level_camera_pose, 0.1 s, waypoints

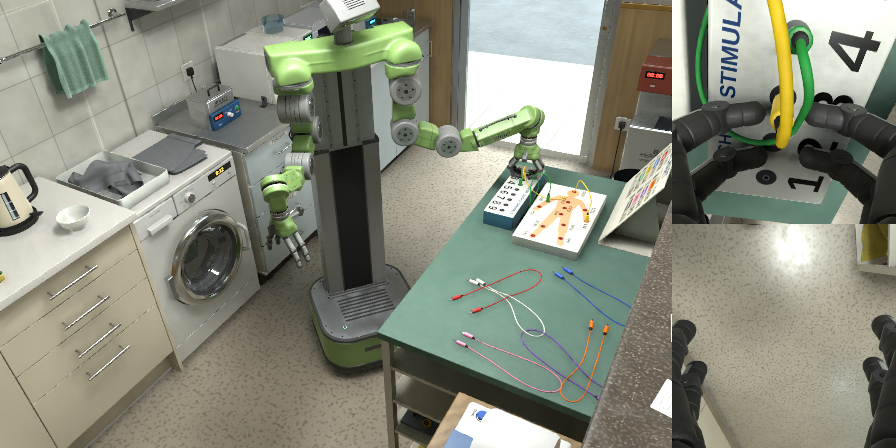R -267 1199 1563, 3 100 3, 70 0 -71, 126, tips 18 -74 147, 18 74 147, -18 74 147, -18 -74 147. L 617 1253 2003, 0 100 0, -92 0 40, 25, tips 18 20 131, 18 -20 130, -18 -20 130, -18 20 130. Base. Camera 2111, -5 57 82, 100 9 0
R433800641503600503570500429126t500500500i500500500m500500500r500500500 L654813751500600500408500540025t500500500i500500500m500500500r500500500 B500500500

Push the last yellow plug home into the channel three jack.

R433800641502600503571500430126 L656813754499600499408500540025t500501500m500500501
